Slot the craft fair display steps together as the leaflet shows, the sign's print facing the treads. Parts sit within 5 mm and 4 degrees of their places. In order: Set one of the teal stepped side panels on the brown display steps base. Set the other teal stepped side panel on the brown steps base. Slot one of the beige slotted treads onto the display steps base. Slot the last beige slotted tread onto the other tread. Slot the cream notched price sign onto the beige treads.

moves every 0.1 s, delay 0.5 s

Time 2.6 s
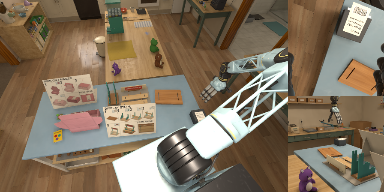C554 R643727424500600500410500457152t500408676i530590678m500590678r470590678e635577342

hold
R500500502500499499500t500503500i500497500m500497500r500497500
R499500505501497499500t500507500i500493500m500493500r500493500
R498501512502493498500t500510500i500490500m500490500r500490500
R498501518503489496500t500510499i500490499m500490499r500490499
R496502527504484494500t500509499i500490499m500490499r500490499
R493502535505479492500t500507500i500490500m500490500r500490500
R490501542506475491500t500507500i500490500m500490500r500490500
R487499546506473490500t500507500i500489500m500489500r500489500
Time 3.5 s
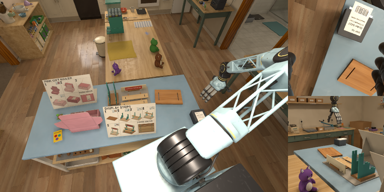C554 R643727426501600501412502453144t500415677i530583679m500583679r470583679e634577343

R483498547507472489500t500507500i500489500m500489500r500489500
R479497548507471489500t500508499i500489500m500489500r500489500
R475496548506471489500t500508499i500489500m500489500r500489500
R472495548506471489500t500509499i500489500m500489500r500489500
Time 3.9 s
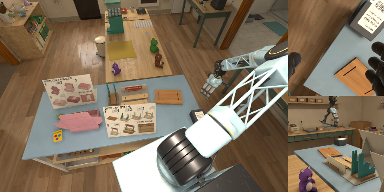C554 R640728444511599511435516426119t500425676i530568678m500568678r470568678e630580351

R468495547506470489500t500509500i500489500m500489500r500489500
R465494546506470489500t500510500i500488500m500488500r500488500
R462493545506470489500t500511500i500488500m500488500r500488500
R458493543506470489500t500510500i500488500m500488500r500488500
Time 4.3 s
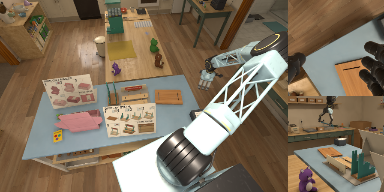C554 R632727462518595524470529409099t500433676i530556678m500556678r470556678e622582361

R455493541505470489500t500510500i500489500m500489500r500489500
R452492539505470489500t500511500i500489500m500489500r500489500
R448492537505470489500t500512500i500488500m500488500r500488500
R445493534505469489500t500512500i500495500m500495500r500495500e478505517
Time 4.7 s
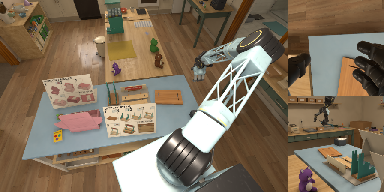C554 R618725482518590540517537409075t500444676i530542678m500542678r470542678e613584371

R443494531505469488500t500512500i500495500m500495500r500495500e478505516
R442494528505470488500t500512500
R439494525505470489500t500512500
R437494521505469489500t500505499i500496499m500496499r500496499
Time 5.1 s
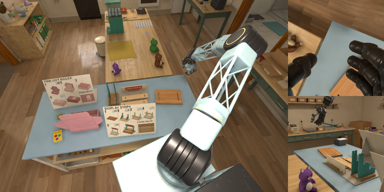C554 R594721502511584554566535433046t500458676i530527678m500527678r470527678e603585379

R437495517505470489500t500501500i500499500m500499500r500499500
R438495514505471489500t500502500e464498514
R446497510504475490500t500504499i500499500m500499500r500499500e456494514
R461499505503482493500t500510498i500496499m500496499r500496499e447488513
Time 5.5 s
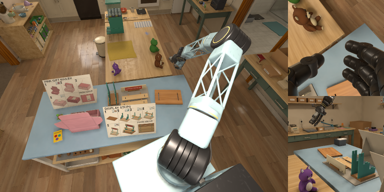C554 R568719513498579561593523472029t500471676i530524678m500524678r470524678e592587387

R472498503502487495500t500501500i500501500m500501500r500501500e449488510
R476497502502488496500t500499501e463493506
R476499501501488496500
R470500501502486494500
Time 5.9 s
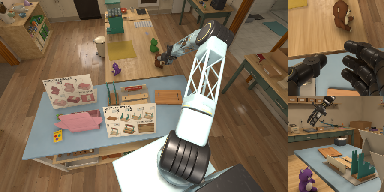C554 R545718518487577563599509509026t500473675i530522678m500523678r470523678e574585393

R453499500503479491500
R442500496504474489500
R436501494505471489500
R437502491505470489500
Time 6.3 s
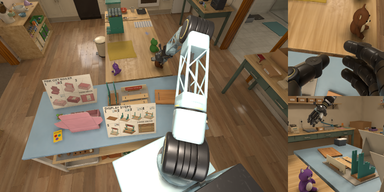C554 R533717520480576562596502529024t500475675i530523678m500523678r470523678e556582397

R439502488505469489500
R439503485504469489500
R440504482504469488500
R443504480505470488500
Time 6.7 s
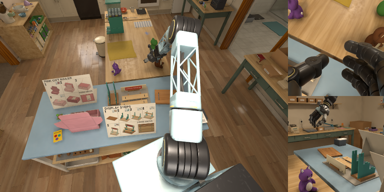C554 R510717519469576557578486561025t500475676i530523678m500523678r470523678e545582399

R446504477505470489500
R449504475504469489500
R451505474504469489500
R452506473504470489500e463503494
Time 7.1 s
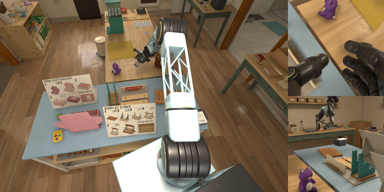C554 R483718512459579545538470587025t500475676i530523678m500523678r470523678e530584399

R455505472504470489500
R458504471504470489500
R462505470503470489500
R465505470503470489500
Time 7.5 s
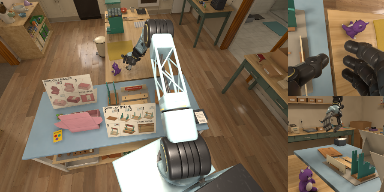C554 R459721501455584531489460591025t500475676i530523678m500523678r470523678e516585398

R467505470503470489500
R469504470503471489500
R473503472503472489500
R477502474502474490500
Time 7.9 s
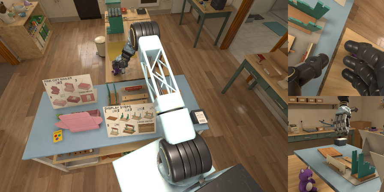C554 R441723488459590517444461573025t500475676i530523678m500523678r470523678e501586395

R481502477502477490500e471503488
R483502480502479491500e472503487
R485502483501481492500
R488504485501484493500
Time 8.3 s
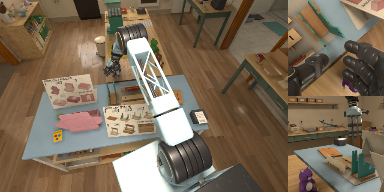C554 R428725475469595506413470539025t500475676i530523678m500523678r470523678e488587390

R491507488501486494500
R492510490501488495500
R493513492501491496500
R496515493500493497500
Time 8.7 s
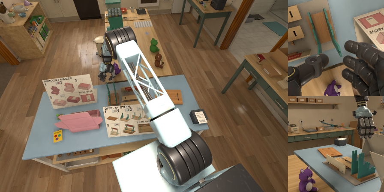C554 R420726466481598500402482507025t500475676i530523678m500523678r470523678e478588385

R498516495500495498500
R498516498501497498500
R499516499
R500515500500500500500
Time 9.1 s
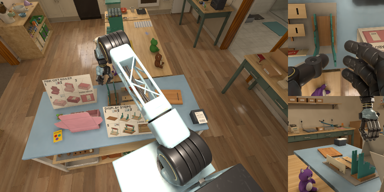C554 R417732461490599499401490487025t500475676i530523678m500523678r470523678e472592383

R501513500
R501511500
R500507500
R500504500
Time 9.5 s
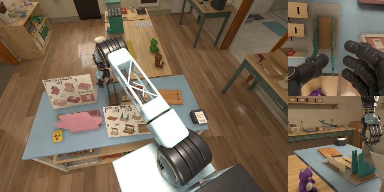C554 R416738460492600499402492483025t500475676i530523678m500523678r470523678e469598383

R500502500
hold
hold
R498505505t500502500i500498500m500498500r500498500
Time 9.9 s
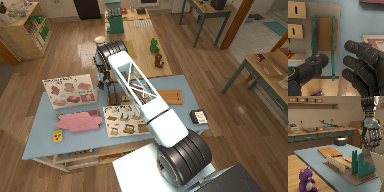C554 R416743460492600499402492483025t500475676i530523678m500523678r470523678e469602384

R497512511i500499500m500499500r500499500
R497524512500501500500t500507498i500497499m500497499r500497499
R497533509t500502500i500498500m500498500r500498500
R498540504t500504499i500498500m500498500r500498500
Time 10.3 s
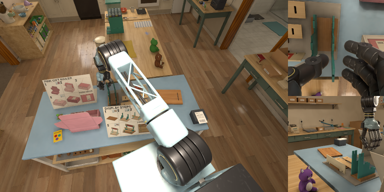C554 R416743460492600499402492483025t500475676i530523678m500523678r470523678e469602384

R499541501t500499501i500500501m500500501r500500501
R500540500
R500536500t500498501
R500528499
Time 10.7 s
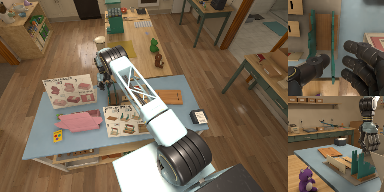C554 R414755464492600498402492484019t500479675i530521677m500521677r470521677e469615386

R500518499
R500508500
hold
R500500500
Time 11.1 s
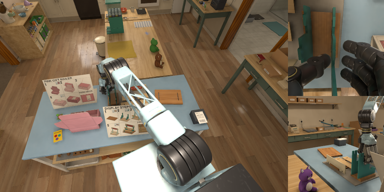C554 R414771464492600498402492484020t500478676i530521678m500521678r470521678e469633386

Rt500502500i500498500m500498500r500498500
Rt500505500i500494500m500494500r500494500
hold
Rt500505500i500494500m500494500r500494500
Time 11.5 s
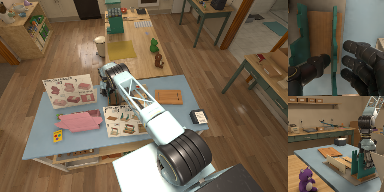C554 R414775464492600499402492484020t500478676i530521678m500521678r470521678e470638386

Rt500505500i500494500m500494500r500494500
Rt500505500i500494500m500494500r500494500
Rt500505500i500494500m500494500r500494500
Rt500501499i500499499m500499499r500499499
Rt500509496i500496498m500496498r500496498
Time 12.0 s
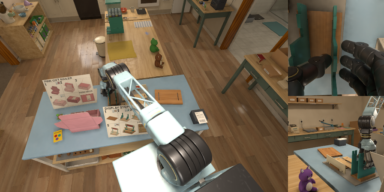C554 R414775464492600499402492484011t500482676i530516678m500516678r470516678e470638386

Rt500517492i500492496m500492496r500492496
Rt500522489i500489495m500489495r500489495
Rt500520490
Rt500520490i500488495m500488495r500488495
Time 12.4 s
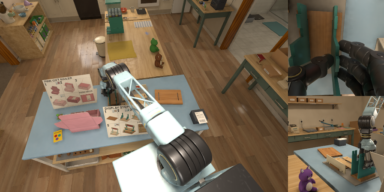C554 R414774465492600499402492484003t500485677i530511679m500511679r470511679e470638386

hold
hold
R500491500
R500480500
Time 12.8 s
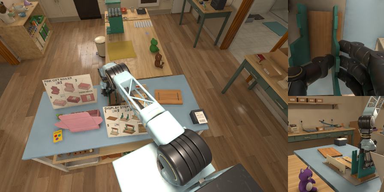C554 R414775464492600499402492484000t500487675i530510678m500510678r470510678e470638386

R500469500
R501461500e496461500
R500453500e497456498
R500448500e499454497
R501445500e502454497
R504445500e504454495
